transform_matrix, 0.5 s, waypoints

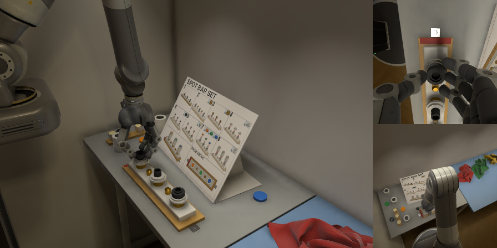R 393 -16 97, 0 0 -100, 100 3 0, 32, tips 0 -27 176, 30 22 177, 0 28 179, -30 20 178. Camera 76 -922 664, 43 78 -45, 87 -49 -2
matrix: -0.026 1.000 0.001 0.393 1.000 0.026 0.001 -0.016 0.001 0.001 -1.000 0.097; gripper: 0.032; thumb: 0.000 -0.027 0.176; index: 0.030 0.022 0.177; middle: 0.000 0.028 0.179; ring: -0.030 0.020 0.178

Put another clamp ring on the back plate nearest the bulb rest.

matrix: 0.892 0.452 -0.001 0.394 0.452 -0.892 0.001 -0.014 0.000 -0.001 -1.000 0.096; gripper: 0.016; thumb: 0.000 -0.015 0.172; index: 0.030 0.019 0.177; middle: 0.000 0.017 0.176; ring: -0.030 0.017 0.177
